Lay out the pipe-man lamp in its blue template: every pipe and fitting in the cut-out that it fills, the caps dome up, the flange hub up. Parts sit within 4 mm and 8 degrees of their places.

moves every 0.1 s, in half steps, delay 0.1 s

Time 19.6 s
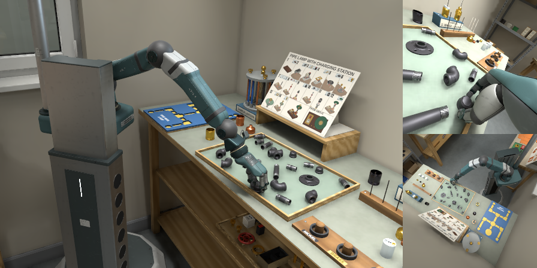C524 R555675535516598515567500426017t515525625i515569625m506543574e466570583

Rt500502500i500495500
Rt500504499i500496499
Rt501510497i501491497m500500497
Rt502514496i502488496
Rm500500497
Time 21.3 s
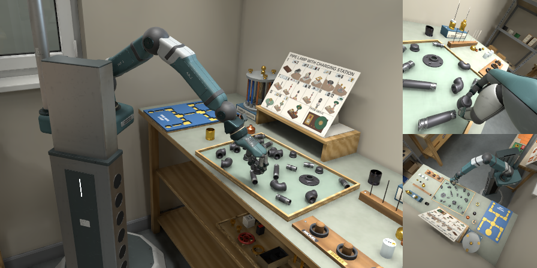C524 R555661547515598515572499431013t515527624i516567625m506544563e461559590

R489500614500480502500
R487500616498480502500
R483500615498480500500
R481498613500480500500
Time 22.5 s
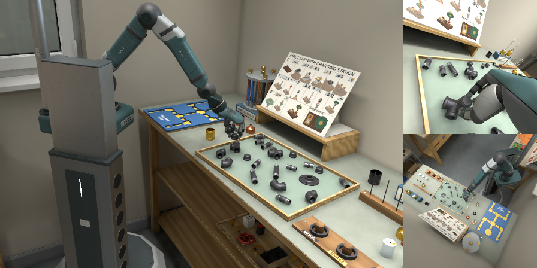C524 R539661616507599516595498470013t515527624i516567625m506545563e452542617

R452498606500476500500
R448500606500476500500
R446500604498474500500
R442500602498474500500
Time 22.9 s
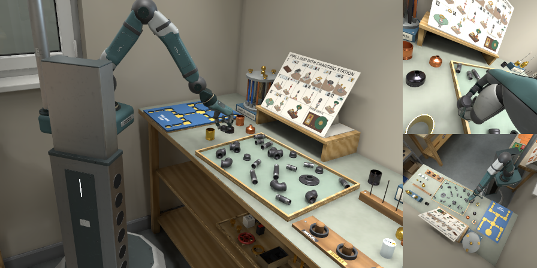C524 R529661637504599515599498487013t515527624i516567625m506545563e446538625

R438500600500474500500
R434500599500472502500t502513497
R432500597498472502500
R430500595498472500500
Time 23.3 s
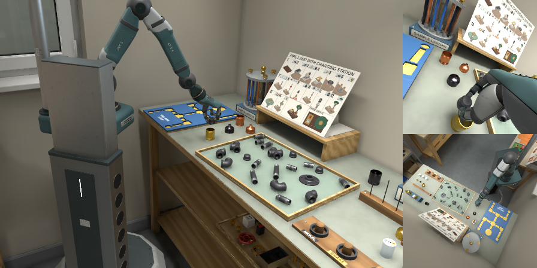C524 R516661657501599514600498507013t515527624i516567625m506545563e441536632

R426500593500470500500
R424498591500470500500
R422498589500470500500
R418500587500468500500
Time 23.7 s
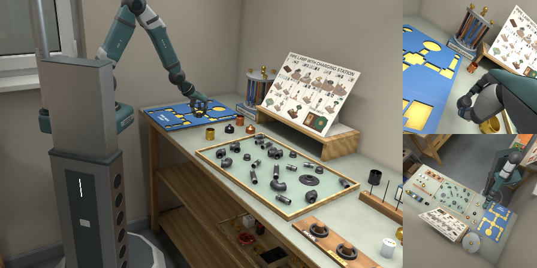C524 R500661675499599513596498528013t515527624i516567625m506545563e434534637

R416500585498468500500
R413500580498468500500
R409500578500468500500
R407500576500468500500
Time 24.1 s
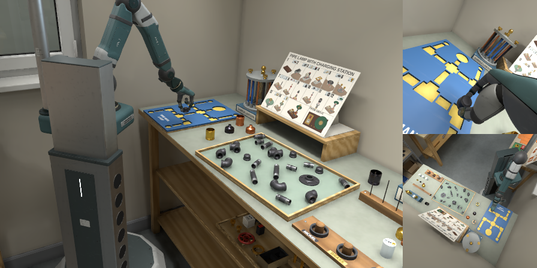C524 R483661691497599510587498549013t515527624i516567625m506545563e428532642

R405498574500466500500
R403498570500466498500
R403500566500466500500
R405500560498468500500
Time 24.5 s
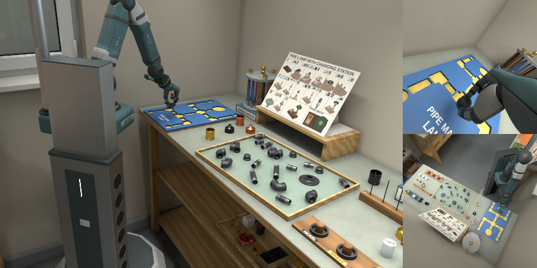C524 R464660705496600509572497569013t516527624i516567625m506545563e422532646

R412500552500470500500
R420500545500474500500
R430500537500478500500
R441500530500482500500
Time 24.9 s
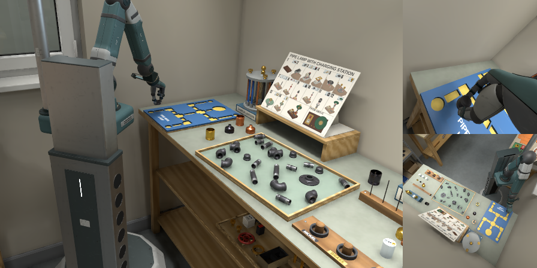C524 R447661715495600507556497583013t516527624i516567625m506545563e417532649

R461500518500488500500
hold
hold
hold
